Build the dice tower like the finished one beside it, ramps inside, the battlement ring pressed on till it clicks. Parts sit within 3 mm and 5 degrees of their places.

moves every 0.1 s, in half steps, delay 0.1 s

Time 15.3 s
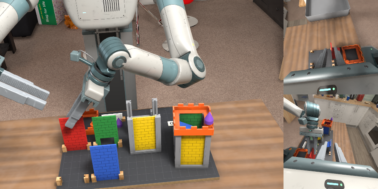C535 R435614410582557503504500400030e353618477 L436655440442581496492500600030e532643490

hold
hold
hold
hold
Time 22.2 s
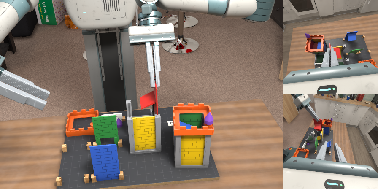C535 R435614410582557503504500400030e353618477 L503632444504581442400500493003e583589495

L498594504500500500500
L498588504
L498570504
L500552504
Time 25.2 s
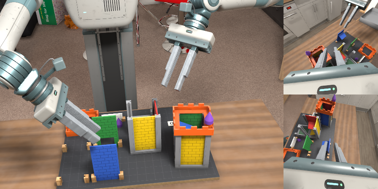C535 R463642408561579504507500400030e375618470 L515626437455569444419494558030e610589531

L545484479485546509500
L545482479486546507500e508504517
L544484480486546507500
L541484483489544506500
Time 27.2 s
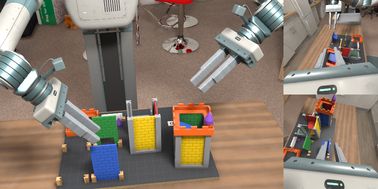C535 R463642408561579504507500400030e375618470 L530622431425557466459499591030e611593533

R503512503
R509528504
R515546505
R518552504
R516552503
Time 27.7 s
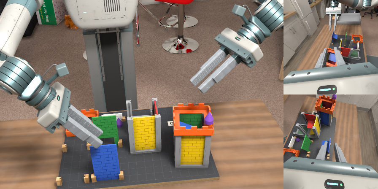C535 R464647408561579505508500400030e376620471 L530622431425557466459499591030e611593533

R514546502
R508530501
hold
hold
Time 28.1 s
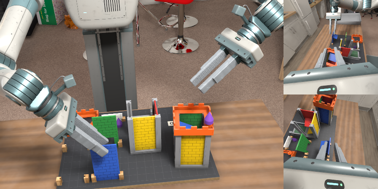C535 R467654408561579505508500400030e378624472 L530622431425557466459499591030e611593533

R498498504500500500470
hold
hold
hold
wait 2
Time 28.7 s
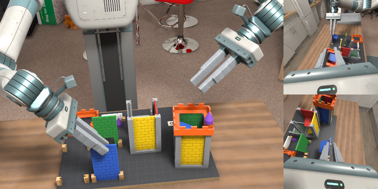C535 R467654408561579505508500400003e378624472 L530622431425557466459499591030e611593533

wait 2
R499480502
R499460502e510484492
R500436504e510472487
R501422507500502500500e508468486
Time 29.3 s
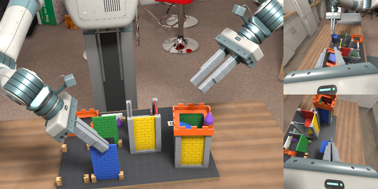C535 R467652408561579505507500400003e378623472 L530622431425557466459499591030e611593533

R504422511500512500500
R506428516500526500500
R509436519500538500500
R511436525500546500500
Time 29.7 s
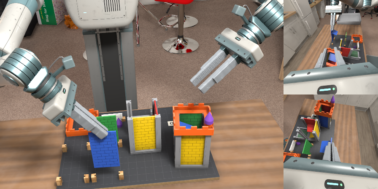C535 R468640410560580499499500400003e376619470 L530622431425557466459499591030e611593533

R514436528501548498500
R515436529501550498500
R514436528501550498500
R514436528500550500500
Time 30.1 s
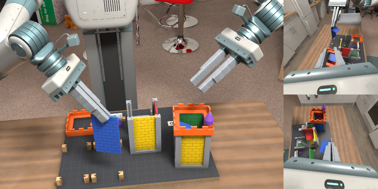C535 R470631413559580485476500403003e374619471 L530622431425557466459499591030e611593533

R511436529500550500500e519486491
R512438532500550500500
R512442532501552498500
R513446534500552500500
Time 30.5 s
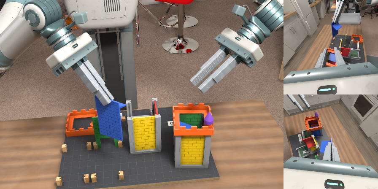C535 R472621418552580469449500414003e376617470 L530622431425557466459499591030e611593533

R514452537500550500500e541466483
R513460539500550500500e529446480
R514468542500550500500e521430479
R515476544500550500500e519416478
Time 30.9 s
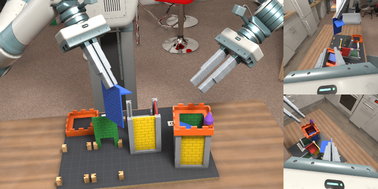C535 R475613423541579456427500432003e381611467 L530622431425557466459499591030e611593533

R517484549501550498500e529416480
R518492552501550498500e539412482
R518500557501552498500e544412485
R518506558500550500500e558414489
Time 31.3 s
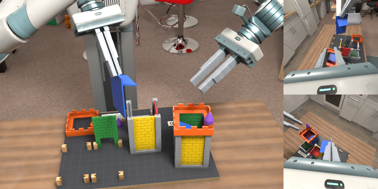C535 R478610430527579446411500455003e385598464 L530622431425557466459499591030e611593533

R518510558500548500500e565424492
R516512553502544501500e564438498 Le498498495
R513512543502536501500e555450499
R509508533501526498500e541460501
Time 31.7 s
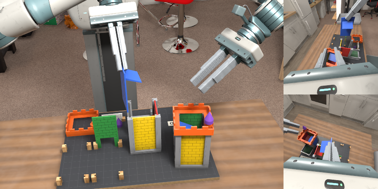C535 R481612439512579440402500481003e395585462 L530622431425557466459499591030e611593533

hold
R500500511500506500500
hold
hold
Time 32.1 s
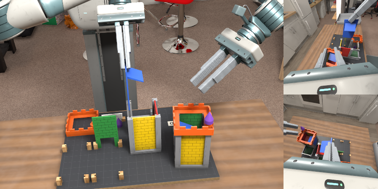C535 R482613443505579439400500492003e400580462 L530622431425557466459499591030e611592533

R498498504
hold
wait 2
R497502501e500498500
R498506499e496490500
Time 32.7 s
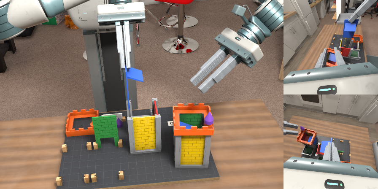C535 R482613443504579439400499492003e400579462 L530622431425557466459499591030e611592533

R496510498499500497500e491490500
R497512501e491490500
R497512501e491494500
R497512503e496496500
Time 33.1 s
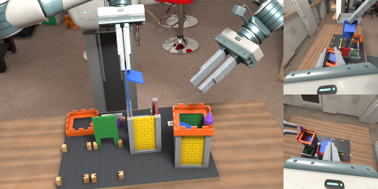C535 R482615443505579439400500492003e399578462 L530622431425557466459499591030e611592533

R498514504e496496500
R498512504e502496501
R498514504e502496501
R497512501e502496501
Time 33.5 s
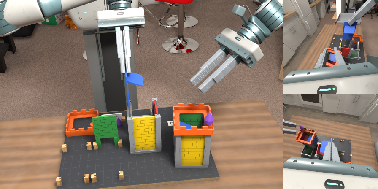C535 R482617443505579439400500492003e398577462 L530622431425557466459499591030e611592533

R497514501e496494500
R497512503e496494500
R497510503e497494501
hold
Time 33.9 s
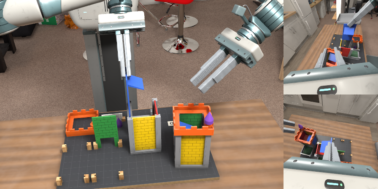C535 R482620443505579439400500492003e398576462 L530622431425557466459499591030e611592533

hold
hold
hold
R498516504e500494500
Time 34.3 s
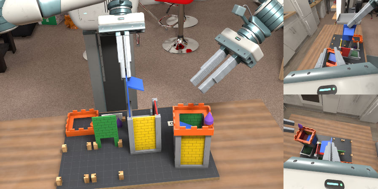C535 R482620443505579439400500492003e397575463 L530622431425557466459499591030e611593533

R498538504e502492501
R497564501e498508499
R497584501
R497596503
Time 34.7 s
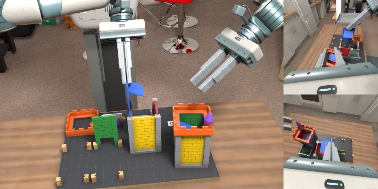C535 R482627443505579439400500492003e397574463 L530622431425557466459499591030e611592533

R497600503
R498594504
R498586504500500500500
R498570504
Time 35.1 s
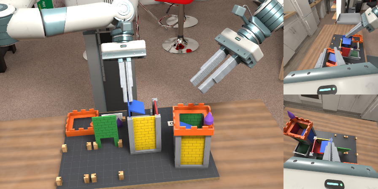C535 R482643443505579439400500492003e397584462 L530622431425557466459499591030e611592533

R498552504
R498528504
R497512503500500500517
hold
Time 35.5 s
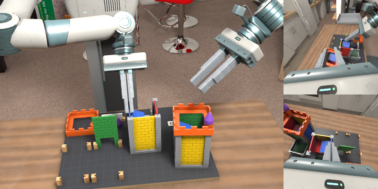C535 R482652443505579439400500492003e397591463 L530622431425557466459499591030e611592533

hold
hold
R499498502
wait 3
R497482501e503484499
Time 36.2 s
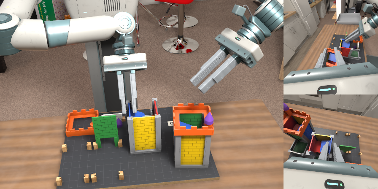C535 R482652443505579439400500492020e397591463 L530622431425557466459499591030e611592533

R497464501
R494444499500498500500
R487438499500492500500
R486448498497478497500
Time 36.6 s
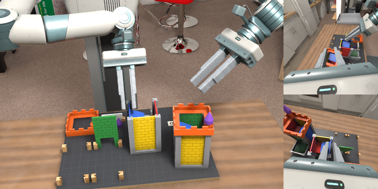C535 R482647443505579439400500492020e397587462 L530622431425557466459499591030e611592533

R484468497495466496500
R484486497496456494500
R481494498494452493503
R479498497494452493500e395500514
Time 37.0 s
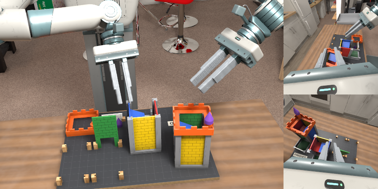C535 R480641442518578440404502474020e388584462 L530622431425557466459499591030e611592533

R478502499494452493504
R478502499494452493500
R478502501496450494503
R476500500494450493500
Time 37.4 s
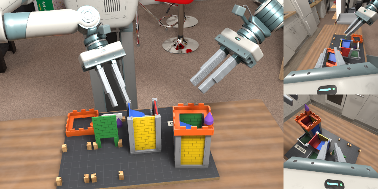C535 R476642441539575446416504446030e367584466 L530622431425557466459499591030e611592533

R476500500494450493500
R475502502494452493500e415498534
R475502502494452493500e421492534
R475502502494452493500e428482533
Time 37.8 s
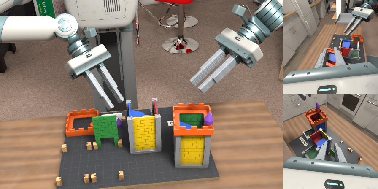C535 R473643441553572455432505427030e355585470 L530622431425557466459499591030e611592533

R474500504494450493500
R473502506496450494500
R472502503496452494500
R474500504496454494500
